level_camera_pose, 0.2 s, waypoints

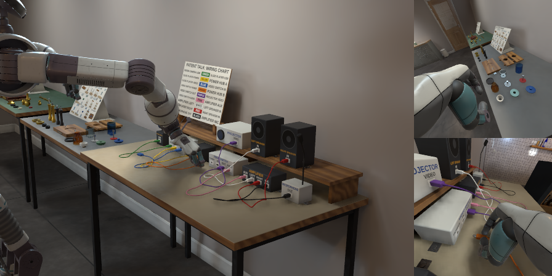R -36 750 2298, 33 93 17, 46 0 -89, 0, tips 24 43 133, 27 69 136, 9 56 78. L -729 534 2825, 20 97 14, 59 0 -81, 11, tips 24 -36 133, 26 -80 135, 8 -54 93. Base. Camera 1571, 0 26 97, 100 0 0
R491687824533593517546500411000t500500500i500500500m500500500 L318634956520597514559500419011t500500500i500500500m500500500 B500500500

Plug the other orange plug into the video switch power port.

R496687828533593518546501411000t505527483i506474480 Li500500501
